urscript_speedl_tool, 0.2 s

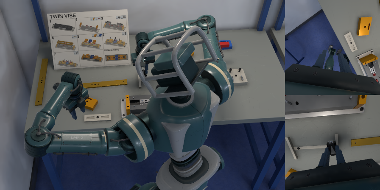R -5 1320 1312, 1 100 0, -97 1 -23, 19. L -285 1234 976, 0 100 1, 63 -1 78, 39. Base. Camera 1409, 0 75 66, 100 1 0

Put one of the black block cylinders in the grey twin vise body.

speedl(in_tool([0.168, 0.101, -0.025, -0.02, -0.01, -1.86]), a=5) # right
rq_move(233) # right
speedl(in_tool([0.000, 0.000, 0.000, 0.00, 0.00, 0.00]), a=5) # left
rq_move(165) # left
set_base([0.000, 0.000, 0.00])
